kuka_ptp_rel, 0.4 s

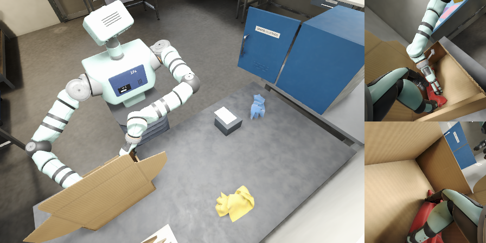R joints 39 68 -49 88 128 -65 -68, 466 -300 19, 19 1 -98, -4 100 0, 80, tips 13 -5 103, 18 87 105, 3 89 105. L joints 95 18 -76 87 94 -60 37, 416 -182 187, 0 0 -100, -31 95 0, 35, tips 12 -16 104, 18 -63 105, 3 -63 105. Torso joints 294. Base. Camera 884 -138 925, -54 28 -79, 54 84 -7

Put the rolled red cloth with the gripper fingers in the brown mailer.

R: PTP_REL {A1 -0.66, A2 0.87, A3 0.23, A4 1.31, A5 -0.07, A6 0.49, A7 0.14}
R: SET_thumb({thumb_x 1.1, thumb_y -0.5, thumb_z 0.2})
L: PTP_REL {A1 0.02, A2 0.00, A3 -0.01, A4 0.05, A5 -0.03, A6 -0.01, A7 0.07}
L: GRIP(35.0)
